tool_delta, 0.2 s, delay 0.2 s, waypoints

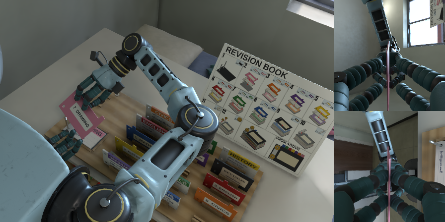R -177 688 589, -67 63 -39, 35 74 58, 0, tips 19 -6 129, 19 6 130, -19 5 130, -19 -7 130. L -204 762 511, 68 -62 39, 35 74 58, 16, tips 19 16 131, 19 -16 131, -19 -16 131, -19 17 131. Base. Camera 897, 7 77 64, 100 -9 0

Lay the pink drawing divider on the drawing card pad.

R500500500500500500501t500521487i500469477m500467475r500532477 L500500508499500500501t500501500i500499500m500499500r500500500 B500500500
